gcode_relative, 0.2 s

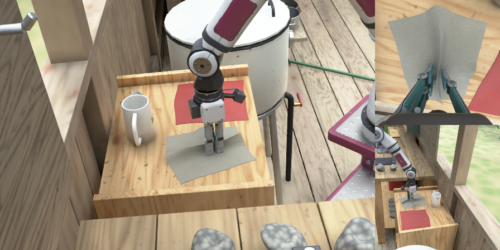R 640 -315 819, 1 0 -100, -54 -84 0, 17. Camera 1289 338 1590, -52 -60 -61, -69 71 -10

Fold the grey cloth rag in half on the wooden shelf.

G91 G1 X0.0 Y0.0 Z0.0 A0.0 B0.0 C0.0 S17.6
